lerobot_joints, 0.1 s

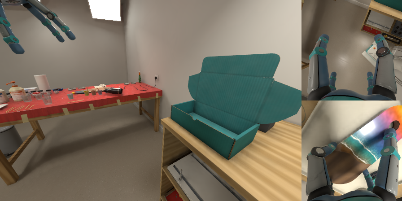R joints 47 104 -107 78 132 -39 -65, 208 -726 20, 0 0 -100, 89 45 0, 89, tips 0 -53 123, 90 0 114, 0 50 123, -91 0 113. L joints 76 65 -42 106 -88 93 -33, 487 236 348, 30 -23 -93, -5 -97 22, 126, tips 0 73 123, 73 0 123, 0 -73 123, -73 0 123. Torso joints 516. Base. Camera 169 -9 299, 93 -9 -35, -10 -100 0
{"right_j1.pos": 47.0, "right_j2.pos": 103.6, "right_j3.pos": -106.6, "right_j4.pos": 78.2, "right_j5.pos": 132.0, "right_j6.pos": -39.5, "right_j7.pos": -65.2, "right_grip.pos": 70, "right_thumb_x.pos": 0.0, "right_thumb_y.pos": -52.6, "right_thumb_z.pos": 123.2, "right_index_x.pos": 89.6, "right_index_y.pos": 0.0, "right_index_z.pos": 113.9, "right_middle_x.pos": 0.0, "right_middle_y.pos": 49.7, "right_middle_z.pos": 123.2, "right_ring_x.pos": -91.0, "right_ring_y.pos": 0.0, "right_ring_z.pos": 113.0, "left_j1.pos": 75.9, "left_j2.pos": 64.7, "left_j3.pos": -42.5, "left_j4.pos": 105.7, "left_j5.pos": -87.5, "left_j6.pos": 93.0, "left_j7.pos": -33.1, "left_grip.pos": 100, "left_thumb_x.pos": 0.0, "left_thumb_y.pos": 72.8, "left_thumb_z.pos": 123.1, "left_index_x.pos": 73.0, "left_index_y.pos": 0.0, "left_index_z.pos": 123.0, "left_middle_x.pos": 0.0, "left_middle_y.pos": -72.8, "left_middle_z.pos": 123.1, "left_ring_x.pos": -72.8, "left_ring_y.pos": 0.0, "left_ring_z.pos": 123.1, "t1.pos": 515.6, "forward.pos": 0.0, "left.pos": 0.0, "turn_left.pos": 0.0}

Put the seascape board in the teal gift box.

{"right_j1.pos": 47.3, "right_j2.pos": 104.3, "right_j3.pos": -106.4, "right_j4.pos": 78.6, "right_j5.pos": 131.6, "right_j6.pos": -40.0, "right_j7.pos": -65.0, "right_grip.pos": 59, "right_thumb_x.pos": 0.0, "right_thumb_y.pos": -22.8, "right_thumb_z.pos": 118.4, "right_index_x.pos": 84.8, "right_index_y.pos": 0.0, "right_index_z.pos": 117.2, "right_middle_x.pos": 0.0, "right_middle_y.pos": 9.1, "right_middle_z.pos": 112.1, "right_ring_x.pos": -86.3, "right_ring_y.pos": 0.0, "right_ring_z.pos": 116.7, "left_j1.pos": 76.0, "left_j2.pos": 64.7, "left_j3.pos": -42.5, "left_j4.pos": 105.7, "left_j5.pos": -87.5, "left_j6.pos": 93.0, "left_j7.pos": -33.1, "left_grip.pos": 100, "left_thumb_x.pos": 0.0, "left_thumb_y.pos": 72.7, "left_thumb_z.pos": 123.1, "left_index_x.pos": 72.8, "left_index_y.pos": 0.0, "left_index_z.pos": 123.1, "left_middle_x.pos": 0.0, "left_middle_y.pos": -72.8, "left_middle_z.pos": 123.1, "left_ring_x.pos": -72.8, "left_ring_y.pos": 0.0, "left_ring_z.pos": 123.1, "t1.pos": 515.6, "forward.pos": 0.0, "left.pos": 0.0, "turn_left.pos": 0.0}
